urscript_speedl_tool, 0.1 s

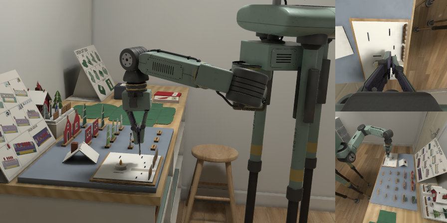R -69 403 1396, 9 100 0, 99 -9 -9, 2. Base. Camera 516, 1 22 98, 100 -5 0

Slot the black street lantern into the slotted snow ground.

speedl(in_tool([-0.207, 0.049, 0.024, -0.07, 0.01, 0.00]), a=5)
rq_move(255)
set_base([0.000, 0.000, 0.00])
